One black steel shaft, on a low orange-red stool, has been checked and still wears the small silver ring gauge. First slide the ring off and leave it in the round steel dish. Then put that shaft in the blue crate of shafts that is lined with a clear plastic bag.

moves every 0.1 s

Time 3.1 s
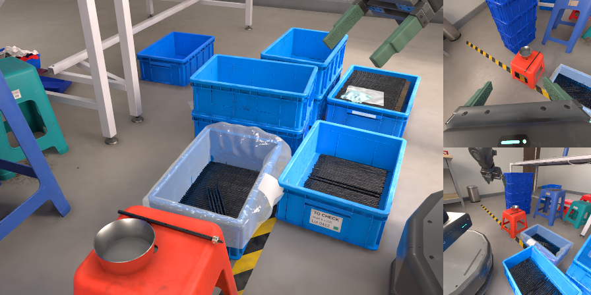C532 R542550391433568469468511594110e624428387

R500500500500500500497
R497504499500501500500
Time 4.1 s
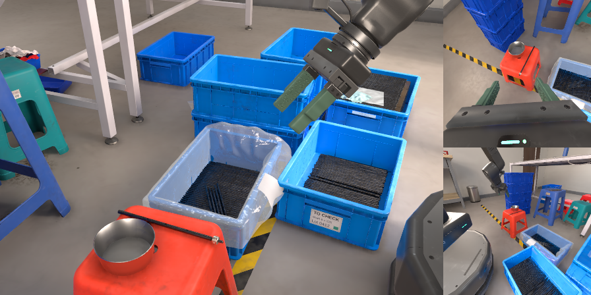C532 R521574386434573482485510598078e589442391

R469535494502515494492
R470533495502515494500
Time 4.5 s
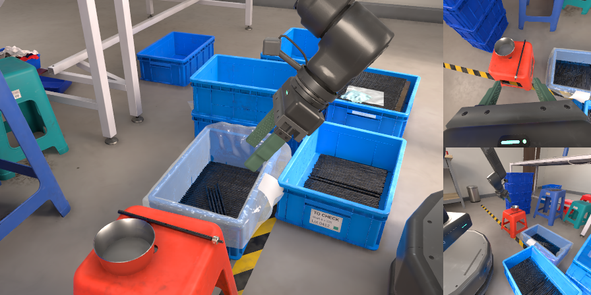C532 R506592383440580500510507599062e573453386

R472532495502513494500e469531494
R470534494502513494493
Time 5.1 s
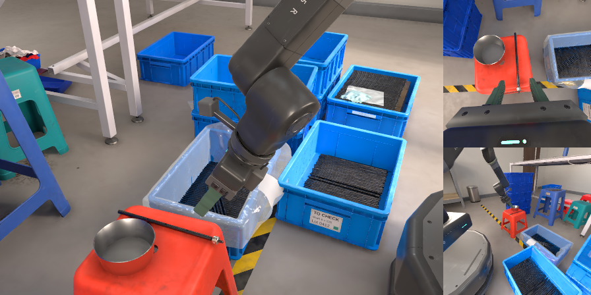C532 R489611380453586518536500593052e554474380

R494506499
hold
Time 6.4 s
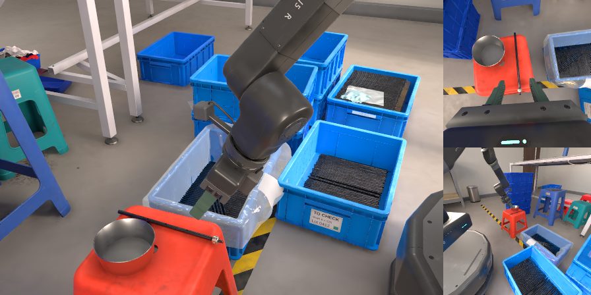C532 R488613379454587519538500592052e553476379

R502507500501500501494
R505516499501500503481
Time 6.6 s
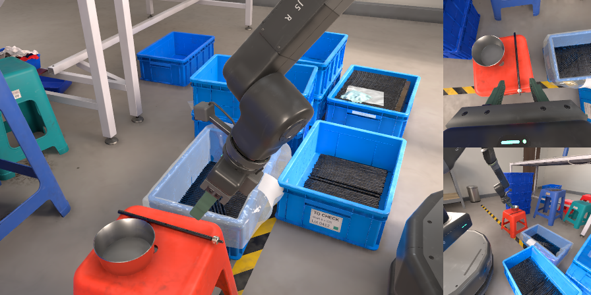C532 R488614379453586520538500592052e552477379

R508526499502500505500
R510532499502500505482
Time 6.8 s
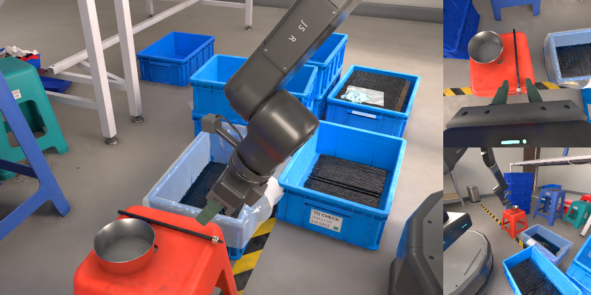C532 R490620379450584520538500593033e550481375

R507529498502500504500
R504522499501500503500
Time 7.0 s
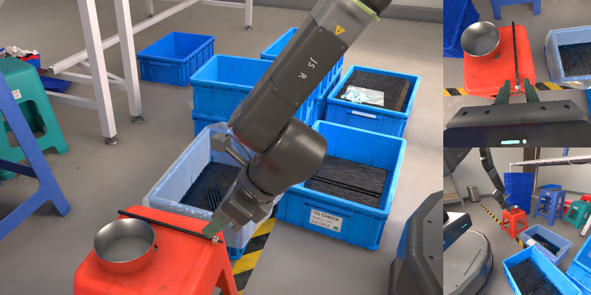C532 R491627379448583521538500593029e547487370

R502517500
R501514500
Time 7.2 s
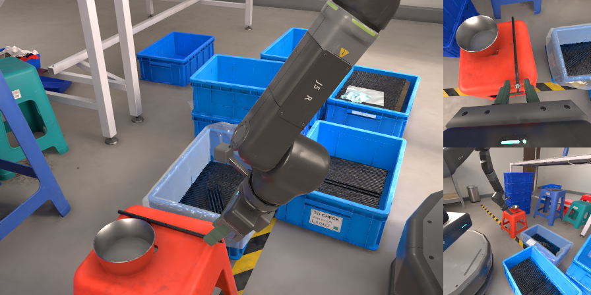C532 R492631379447582521538500593029e546491368

R501508500
hold
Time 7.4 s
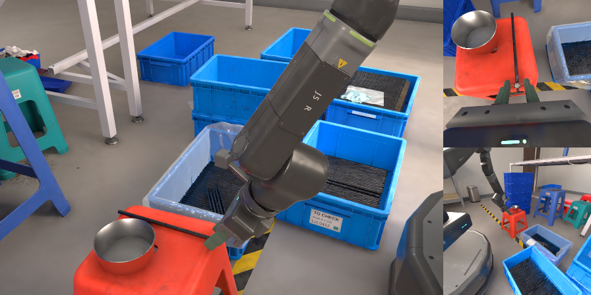C532 R492633379447582521538500593029e545493368

hold
R500499500500500500471
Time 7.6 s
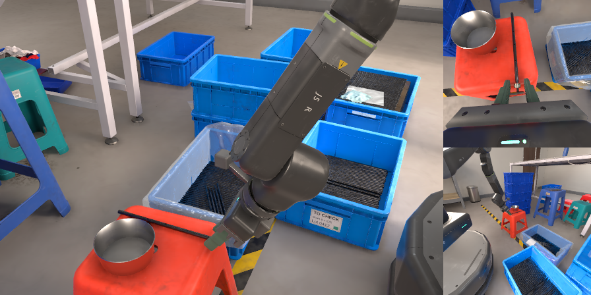C532 R492633379447582521538500593029e545493368

hold
hold
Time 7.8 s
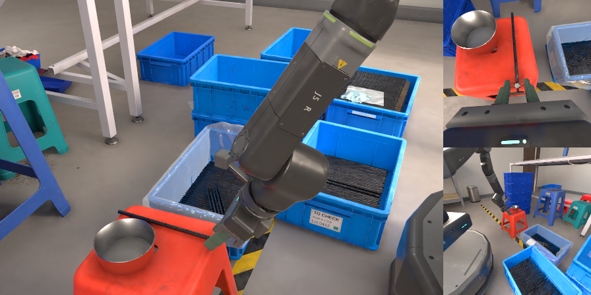C532 R492633379447582521538500593029e545493368

hold
hold
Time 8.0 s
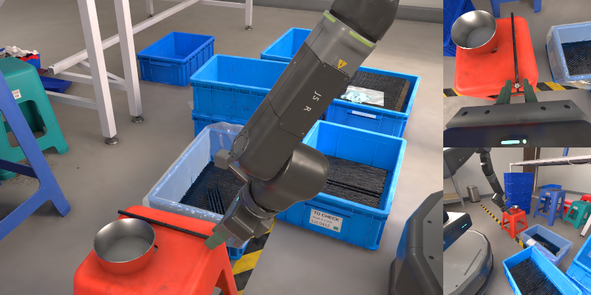C532 R492633379447582521538500593024e545493368

hold
hold
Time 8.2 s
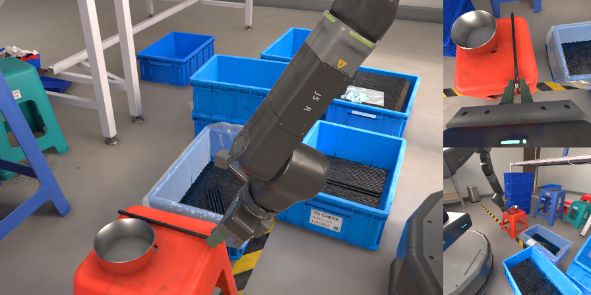C532 R492633379447582521538500593013e545493368

hold
R501499500500500499500
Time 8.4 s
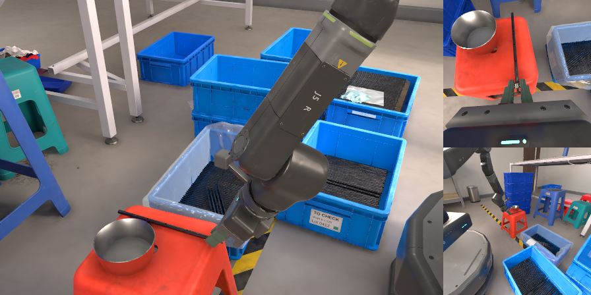C532 R492633379447582521538500593013e545493368

R502499500500500498500
R503500499499500498500
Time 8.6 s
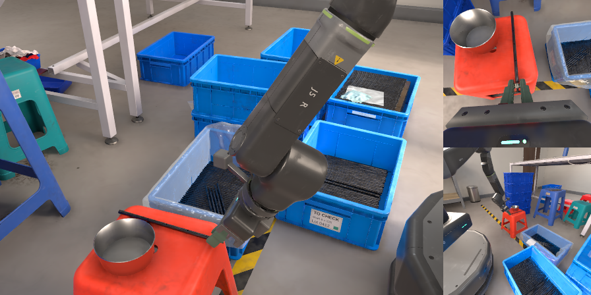C532 R492633379449583521538500593013e545492369

R505501498
R509501497
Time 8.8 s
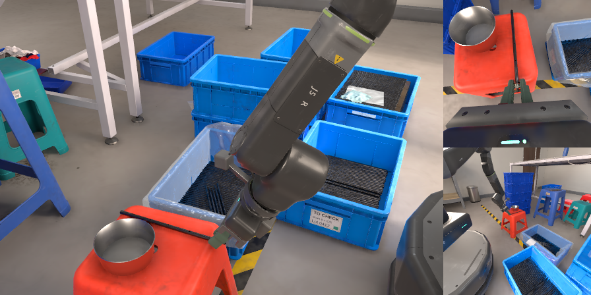C532 R493633378449584521538500593013e545492369

R512501495
R513500495
